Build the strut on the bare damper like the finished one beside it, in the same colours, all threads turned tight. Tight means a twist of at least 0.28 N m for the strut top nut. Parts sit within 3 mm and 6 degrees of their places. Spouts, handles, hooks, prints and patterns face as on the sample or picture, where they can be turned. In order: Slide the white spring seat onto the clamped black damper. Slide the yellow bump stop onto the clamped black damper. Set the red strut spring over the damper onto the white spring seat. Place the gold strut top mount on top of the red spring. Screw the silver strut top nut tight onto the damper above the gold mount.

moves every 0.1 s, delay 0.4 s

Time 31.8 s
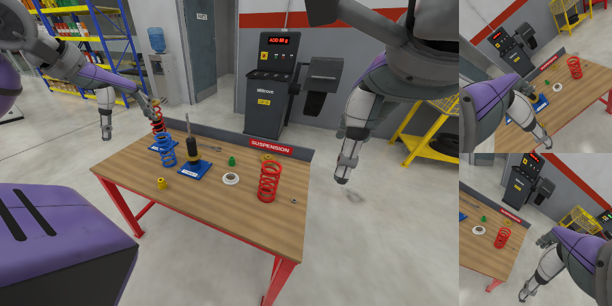C537 R543536300500600500551500586096t515488623i521606624m504606625r487607622e595497240 L443545338500600500449500414096t515512623i521394624m504394625r487393622e386543280 E531536

hold
B501501501
B503504504
B507509509
B510514513
B514518518
B516522521
B519526525
B521529528
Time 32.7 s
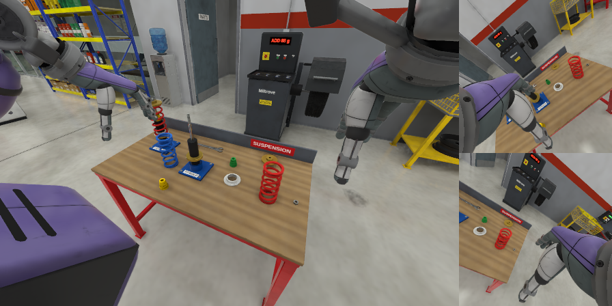C537 R543536300500600500551500586096t515488623i521606624m504606625r487607622e594497242 L443545338500600500449500414096t515512623i521394624m504394625r487393622e385543281 E531536

B524532531
B525535533
B526537535
B527538537
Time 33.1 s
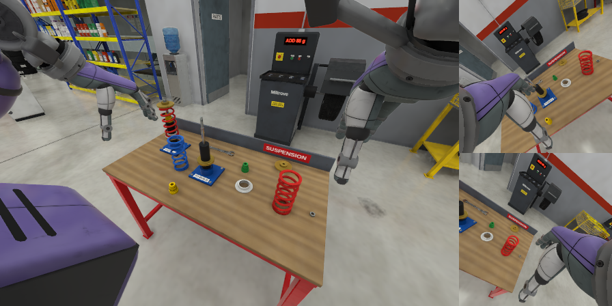C537 R543536300500600500551500586096t515488623i521606624m504606625r487607622e594497243 L443545338500600500449500414096t515512623i521394624m504394625r487393622e384543281 E531536

B528539538
B528539537
B528539538
B527538537
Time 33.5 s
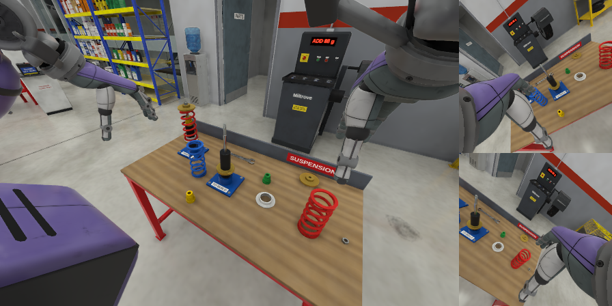C537 R543536300500600500551500586096t515488623i521606624m504606625r487607622e593497244 L443545338500600500449500414096t515512623i521394624m504394625r487393622e384543281 E531536

B526537535
B525535534
B524533532
B522530529
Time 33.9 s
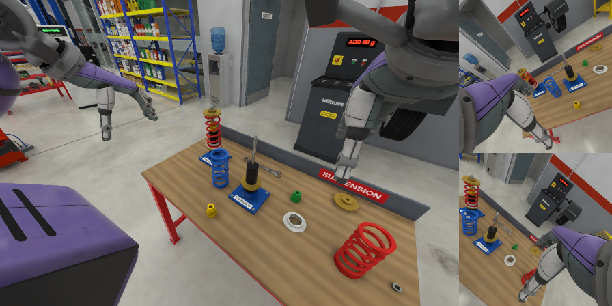C537 R543536300500600500551500586096t515488623i521606624m504606625r487607622e594497243 L443545338500600500449500414096t515512623i521394624m504394625r487393622e384543280 E531536

B519526526
B516522522
B514518518
B511515514
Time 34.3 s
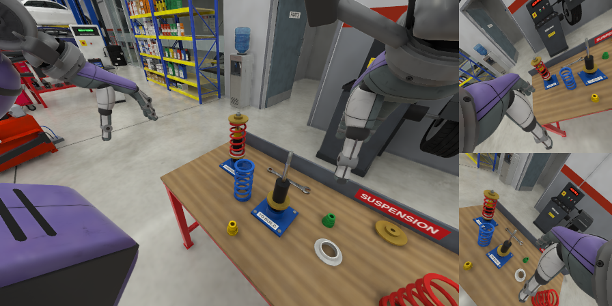C537 R543536300500600500551500586096t515488623i521606624m504606625r487607622e594497243 L443545338500600500449500414096t515512623i521394624m504394625r487393622e384543280 E531536

B508511510
B504506505
hold
hold
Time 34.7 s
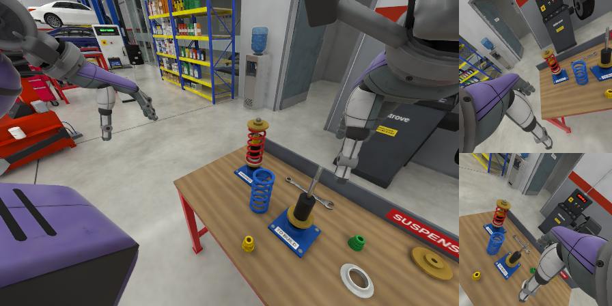C537 R543536300500600500551500586096t515488623i521606624m504606625r487607622e595497241 L443545338500600500449500414096t515512623i521394624m504394625r487393622e385543280 E531536

hold
hold
hold
E493500
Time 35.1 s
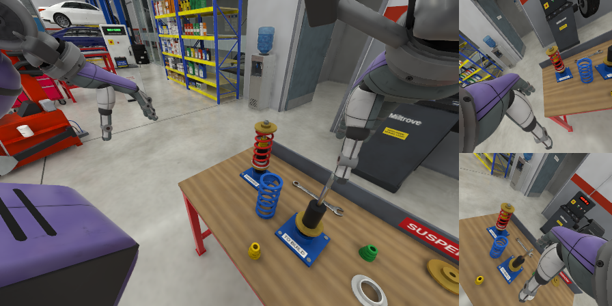C537 R543536300500600500551500586096t515488623i521606624m504606625r487607622e595497240 L443545338500600500449500414096t515512623i521394624m504394625r487393622e386543280 E531536

E470499
E439498
E410497
E398497
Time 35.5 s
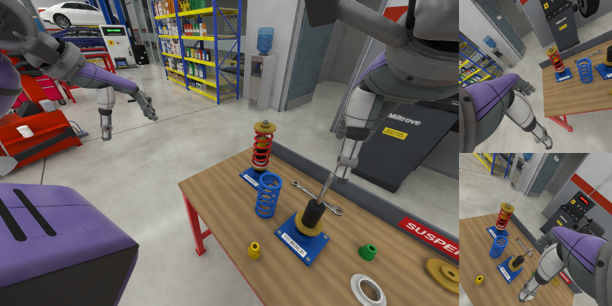C537 R543536300500600500551500586096t515488623i521606624m504606625r487607622e595497240 L443545338500600500449500414096t515512623i521394624m504394625r487393622e386543280 E531536

E408498
E437499
hold
hold
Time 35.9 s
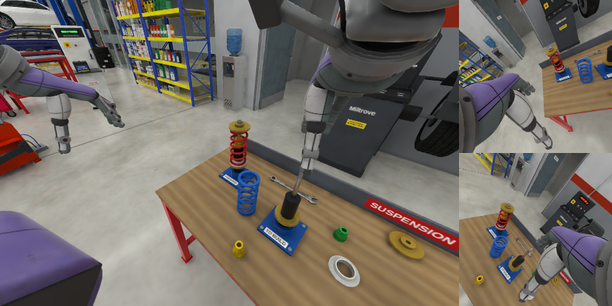C537 R523536308500600500527500596096t515488623i521606624m504606625r487607622e589497264 L416545319500600500473500404096t515512623i521394624m504394625r487393622e376543248 E516536

hold
hold
hold
hold
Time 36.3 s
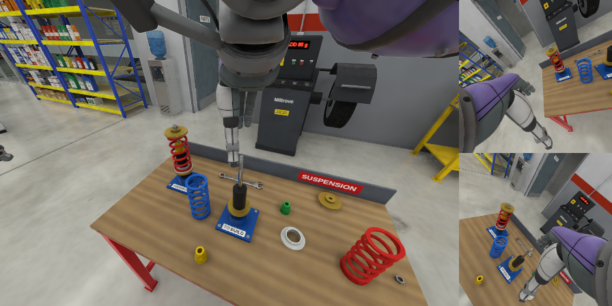C537 R501536311500600500500500600096t515488623i521606624m504606625r487607622e576497286 L395545293500600500500500400096t515512623i521394624m504394625r487393622e376543214 E501536

hold
Ri499500500m500496500
Ri497500500m500476497r500484501
Ri496500500m501449480r500456492
Ri495500500m502444456r502437465
Rm502464456r503451448
Rm501487472r502477456
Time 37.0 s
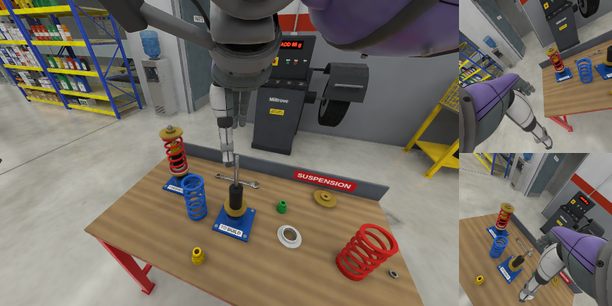C537 R500536311500600500499500600096t515488623i521606624m504604625r487606622e576497286 L394545292500600500501500400096t515512623i521394624m504394625r487393622e376543213 E500536

Rm501497491
Rm500499495r500500492
Rr500501496
hold
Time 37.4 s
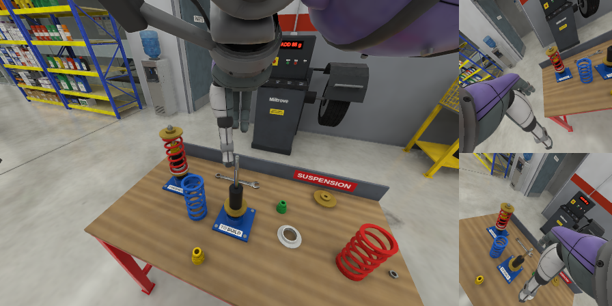C537 R500536311500600500499500600072t515488623i515605624m506545582r490540581e576497286 L394545292500600500501500400096t515512623i521394624m504394625r487393622e376543213 E500536

hold
hold
hold
hold
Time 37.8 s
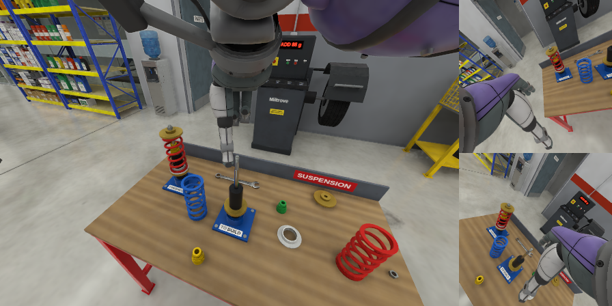C537 R500536311500600500499500600072t515488623i515605624m506543575r490540566e576497286 L394545292500600500501500400096t515512623i521394624m504394625r487393622e376543213 E500536

hold
R505499501500506502500t500505502i500490502
R509499502500511505500t500511502
R513501503501515506500t500511501i500491501
R516505504501517506500t500505500i500495500
R517509504502517507500t500503500i500496500
R518513505502518507500i500499500
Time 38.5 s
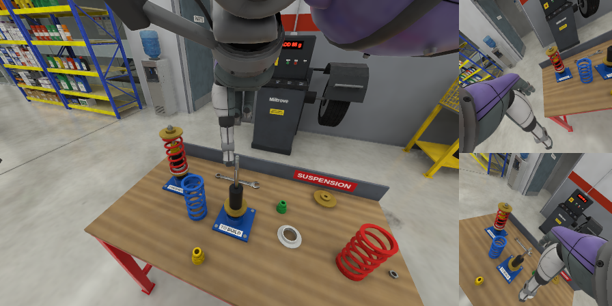C537 R502536311497600500507500600063t515492624i515598625m506543575r490540566e577497286 L394545292500600500501500400096t515512623i521394624m504394625r487393622e376543213 E500536

R518517505502517506500t500511501i500490501m500500499r500500499
R519520504502517506500t500501500i500499500r501500500
R521524504503517506500t500504500i500495500
R521527505504517506500t500515499i501485499m500500497r500500498e512511498
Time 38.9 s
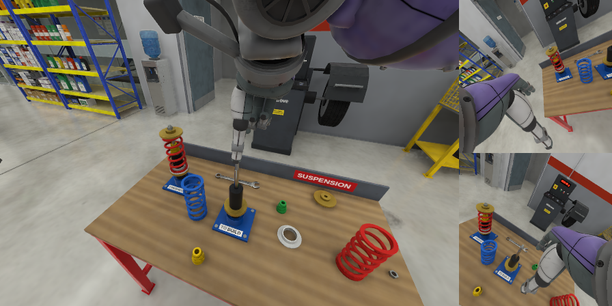C537 R508539314487599505532500595054t515499625i515592625m506543575r490540566e582499285 L394545292500600500501500400096t515512623i521394624m504394625r487393622e376543213 E500536

R521530505504517505500t500501500i500499500m500500501r499500500e509505496
R521533504504517505500t500496499i500507499m500500501e510505496
R522535505504518505500i499512500r500500501
R522538505505518505500
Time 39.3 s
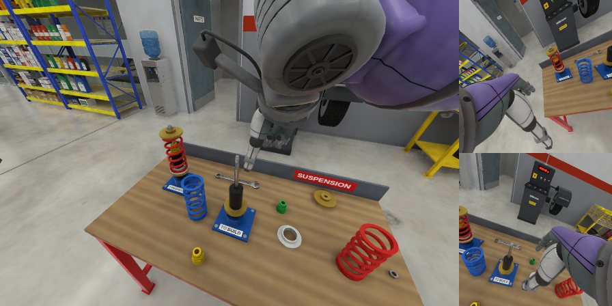C537 R517549316480597513555500583042t515507625i515584626m506544573r491540566e587504284 L394545292500600500501500400096t515512623i521394624m504394625r487393622e376543213 E500536

R522541505505517504500t500498500
R522543505506517504500
R521543505506518504500
R521545504506518503500e499528507
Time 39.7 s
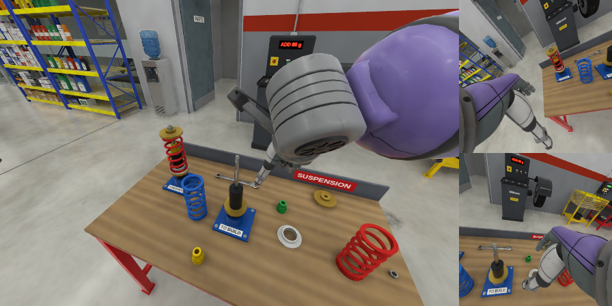C537 R526564319477594525575500567049t515503624i515591626m506544574r490540566e591510284 L394545292500600500501500400096t515512623i521394624m504394625r487393622e376543213 E500536

R520545504506517502500e497527507 Le500501499
R519545504507517502500
R518546505507517502500
R518550504506517502500
